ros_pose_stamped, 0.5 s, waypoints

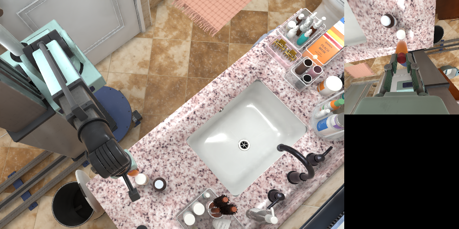R 17 -518 1070, 1 -5 -100, -98 17 -1, 22. Camera 88 -649 1922, 17 20 -97, 76 -65 0
pose: {position: {x: 0.0172, y: -0.5177, z: 1.0699}, orientation: {x: 0.643, y: -0.766, z: 0.022, w: 0.015}}
gripper: {position: 0.0215}

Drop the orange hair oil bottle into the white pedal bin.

pose: {position: {x: -0.1492, y: -0.4924, z: 1.0703}, orientation: {x: 0.560, y: -0.828, z: 0.013, w: 0.019}}
gripper: {position: 0.0000}
